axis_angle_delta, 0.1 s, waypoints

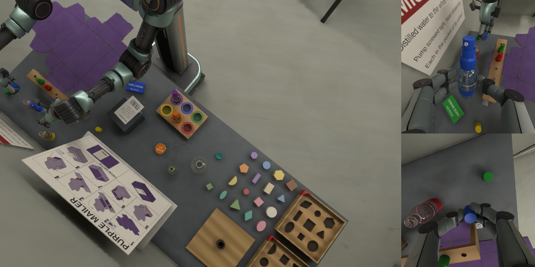R 626 -237 82, 2 3 -100, -24 -97 -4, 9, tips 0 -14 144, 12 11 145, -12 15 146. L 598 43 228, 31 -63 -71, -94 -30 -15, 29, tips 0 22 144, 12 -25 147, -12 -24 146. Base. Camera 437 670 1303, -13 -10 -99, -62 78 0

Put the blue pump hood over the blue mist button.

right position: 2.2 9.0 8.0; rotation: 0.67 -0.47 0.58 14.2; gripper: 0.0; thumb: 0.0 2.7 -1.5; index: 0.0 -2.0 -0.9; middle: 0.0 -2.4 -1.2
left position: 0.2 0.3 -0.2; rotation: 0.86 0.43 0.28 0.5; gripper: 1.5; thumb: 0.0 -2.8 -1.3; index: 0.0 2.6 -1.1; middle: 0.0 2.5 -1.0
base: -0.1 0.0 0.0
